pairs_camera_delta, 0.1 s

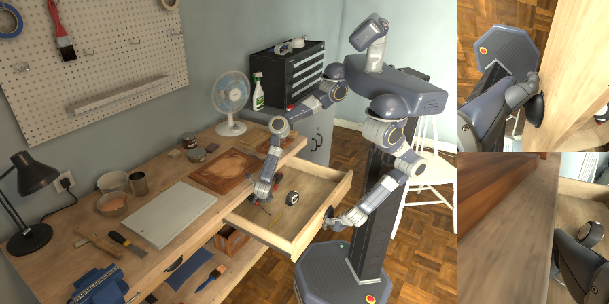R 148 254 1584, -35 65 68, 68 -32 66, 26, tips 15 21 124, 24 67 126, 7 58 125, -10 40 66, -21 39 60. L 482 301 1454, -15 -32 94, -10 -94 -34, 0, tips 54 -89 73, 19 -32 108, 6 -36 106, -16 -134 108, -35 -118 92. Camera 1057, -7 -86 -51

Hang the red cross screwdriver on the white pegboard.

R: position x=+0 y=+0 z=+0 grip=-4 thumb thumb_x=+0 thumb_y=+4 thumb_z=-1 index index_x=+0 index_y=-3 index_z=-1 middle middle_x=-1 middle_y=-1 middle_z=-1 ring ring_x=+0 ring_y=+0 ring_z=-1 little little_x=+0 little_y=+0 little_z=+0 | L: position x=+2 y=-1 z=-2 rotation rx=+0.0 ry=+0.1 rz=+0.1 thumb thumb_x=+0 thumb_y=+1 thumb_z=+0 index index_x=+1 index_y=-7 index_z=+1 middle middle_x=+1 middle_y=+1 middle_z=-6 ring ring_x=+0 ring_y=+1 ring_z=+0 little little_x=+0 little_y=+0 little_z=+0
